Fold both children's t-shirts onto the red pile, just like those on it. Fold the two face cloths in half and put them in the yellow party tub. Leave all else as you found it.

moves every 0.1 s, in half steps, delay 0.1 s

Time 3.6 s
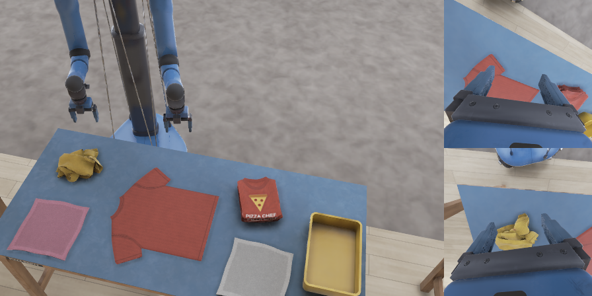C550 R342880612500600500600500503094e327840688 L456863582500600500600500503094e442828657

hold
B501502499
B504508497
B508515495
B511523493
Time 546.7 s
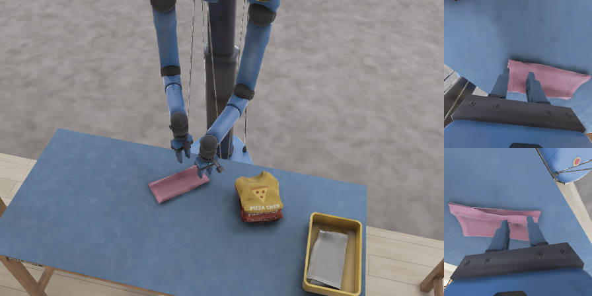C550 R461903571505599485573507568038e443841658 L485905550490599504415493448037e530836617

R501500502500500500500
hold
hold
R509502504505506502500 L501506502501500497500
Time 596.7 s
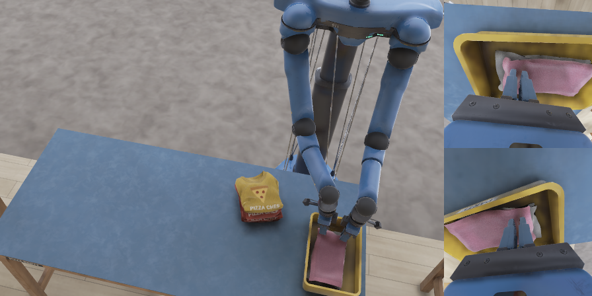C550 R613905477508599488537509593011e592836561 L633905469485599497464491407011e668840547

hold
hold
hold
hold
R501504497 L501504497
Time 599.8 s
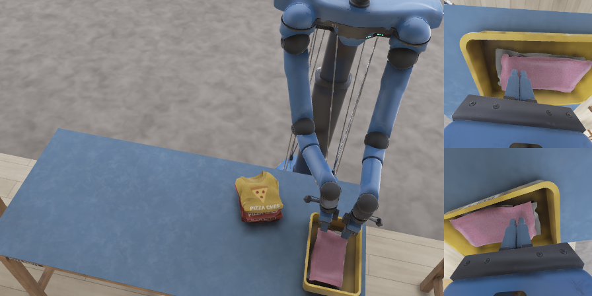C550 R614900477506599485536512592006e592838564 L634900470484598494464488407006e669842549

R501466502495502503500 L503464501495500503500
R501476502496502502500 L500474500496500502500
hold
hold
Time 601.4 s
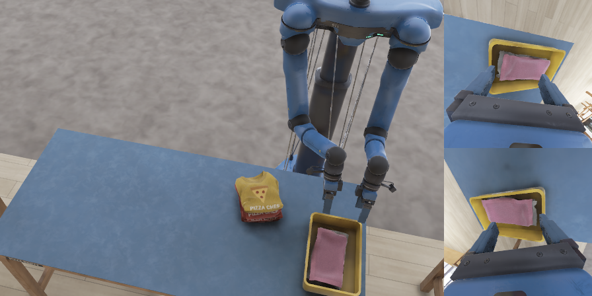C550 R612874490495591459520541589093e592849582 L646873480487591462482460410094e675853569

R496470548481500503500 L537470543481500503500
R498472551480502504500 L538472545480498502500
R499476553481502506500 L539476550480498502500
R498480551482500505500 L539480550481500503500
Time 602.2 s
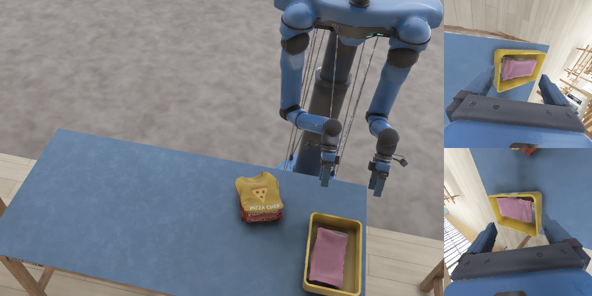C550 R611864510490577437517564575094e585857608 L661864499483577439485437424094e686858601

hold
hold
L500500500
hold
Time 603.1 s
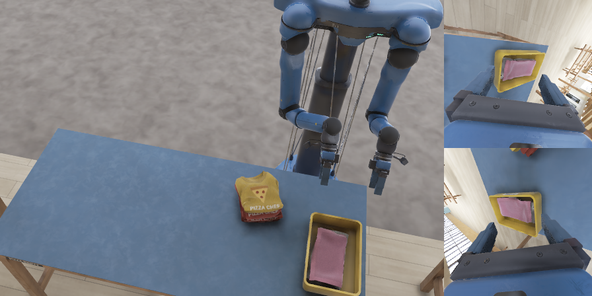C550 R610864511490577437517564575094e584858610 L662864500483577438485436425094e686858604

hold
hold
hold
hold
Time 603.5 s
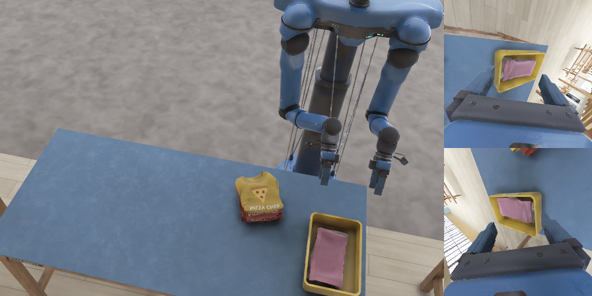C550 R610864511490577437517564575094e584858610 L662864500483577438485436425094e686858604

hold
hold
L500500500
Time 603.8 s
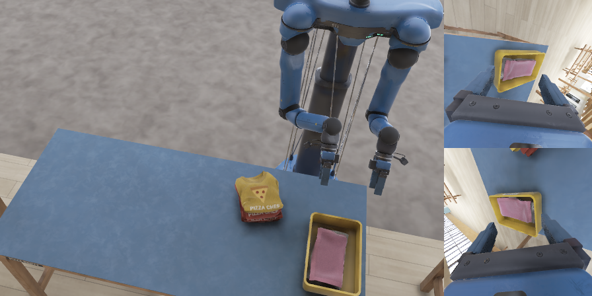C550 R610864511490577437517564575094e584858610 L662864500483577438485436425094e686858604

done
